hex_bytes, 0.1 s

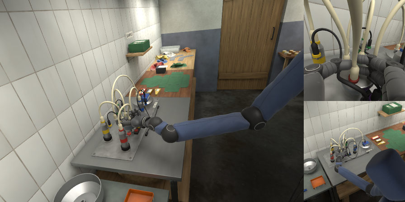R -224 563 884, -70 21 68, 69 -4 72, 5, tips 0 -15 156, 15 9 157, -15 17 161. Base. Camera 701, -5 47 88, 99 12 0

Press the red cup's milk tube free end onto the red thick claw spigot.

80D8017FC800800800EB380076582780088E82780089A827800800800
